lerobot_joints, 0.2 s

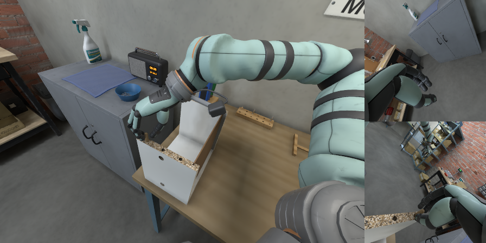R joints 104 87 -72 133 133 -50 5, 366 -98 228, 5 17 -98, 26 95 17, 11, tips 14 29 104, 20 51 105, 6 53 105. L joints 29 121 -56 70 -31 66 89, 372 657 148, -1 1 -100, -95 32 1, 16, tips 12 -25 105, 20 -54 105, 5 -54 105. Torso joints 222. Base. Head -30 35. Camera 148 -42 472, 61 -41 -67, -49 -87 8
{"right_j1.pos": 104.1, "right_j2.pos": 87.0, "right_j3.pos": -71.7, "right_j4.pos": 132.9, "right_j5.pos": 133.4, "right_j6.pos": -50.2, "right_j7.pos": 4.9, "right_grip.pos": 13, "right_thumb_x.pos": 13.6, "right_thumb_y.pos": 28.7, "right_thumb_z.pos": 103.6, "right_index_x.pos": 20.4, "right_index_y.pos": 51.2, "right_index_z.pos": 105.0, "right_middle_x.pos": 5.8, "right_middle_y.pos": 52.6, "right_middle_z.pos": 104.9, "left_j1.pos": 28.9, "left_j2.pos": 120.9, "left_j3.pos": -55.7, "left_j4.pos": 70.5, "left_j5.pos": -31.0, "left_j6.pos": 66.4, "left_j7.pos": 89.5, "left_grip.pos": 20, "left_thumb_x.pos": 12.4, "left_thumb_y.pos": -24.8, "left_thumb_z.pos": 104.8, "left_index_x.pos": 19.9, "left_index_y.pos": -53.6, "left_index_z.pos": 105.2, "left_middle_x.pos": 5.3, "left_middle_y.pos": -53.7, "left_middle_z.pos": 105.5, "t1.pos": 222.1, "forward.pos": 0.0, "left.pos": 0.0, "turn_left.pos": 0.0, "pan.pos": -29.9, "tilt.pos": 35.1}

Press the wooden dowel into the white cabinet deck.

{"right_j1.pos": 104.8, "right_j2.pos": 86.9, "right_j3.pos": -71.3, "right_j4.pos": 132.4, "right_j5.pos": 134.4, "right_j6.pos": -51.0, "right_j7.pos": 5.3, "right_grip.pos": 19, "right_thumb_x.pos": 12.6, "right_thumb_y.pos": 25.7, "right_thumb_z.pos": 104.6, "right_index_x.pos": 20.4, "right_index_y.pos": 53.6, "right_index_z.pos": 105.0, "right_middle_x.pos": 5.8, "right_middle_y.pos": 53.4, "right_middle_z.pos": 104.9, "left_j1.pos": 28.9, "left_j2.pos": 120.9, "left_j3.pos": -55.7, "left_j4.pos": 70.5, "left_j5.pos": -31.0, "left_j6.pos": 66.4, "left_j7.pos": 89.5, "left_grip.pos": 20, "left_thumb_x.pos": 12.6, "left_thumb_y.pos": -24.8, "left_thumb_z.pos": 104.8, "left_index_x.pos": 19.9, "left_index_y.pos": -54.1, "left_index_z.pos": 105.1, "left_middle_x.pos": 5.3, "left_middle_y.pos": -54.2, "left_middle_z.pos": 105.5, "t1.pos": 222.1, "forward.pos": 0.0, "left.pos": 0.1, "turn_left.pos": 0.0, "pan.pos": -29.8, "tilt.pos": 35.0}
